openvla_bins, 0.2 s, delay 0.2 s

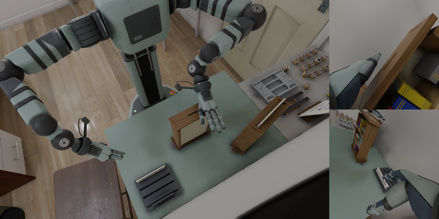R -208 165 758, 23 21 95, 87 40 -30, 75, tips 12 -4 104, 20 83 105, 6 83 105, -8 34 55. L 164 42 715, 21 80 56, -20 -53 83, 25, tips 46 -87 62, 23 -121 81, 4 -129 86, -15 -122 82. Base. Camera 891, -9 -45 -89

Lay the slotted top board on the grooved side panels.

124 130 130 128 129 125 235 128 128 128 128 128 128 128 128 128 128 128 128 128 128 128 128 128 128 78 128 128 128 128 128 128 128 128 128 128 128 128 128 128 128
